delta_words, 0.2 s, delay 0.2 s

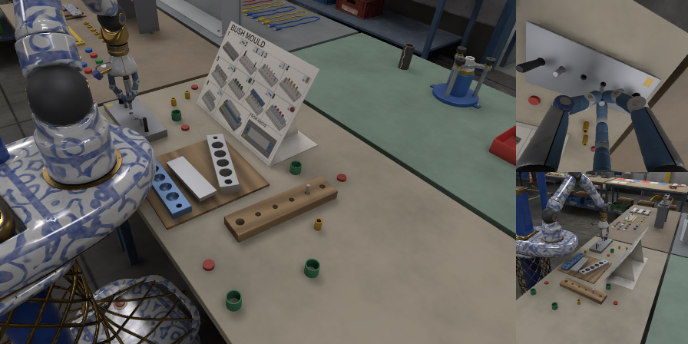R -389 624 1085, 0 100 1, -48 -1 88, 4, tips 0 -9 145, 7 4 146, -11 6 146. Base. Camera 707, 2 64 76, 100 -3 0

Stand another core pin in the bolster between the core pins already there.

R left 2 down 8 away 1 tipaway 0 open 7t500517490i476488483m524486482 B500500500
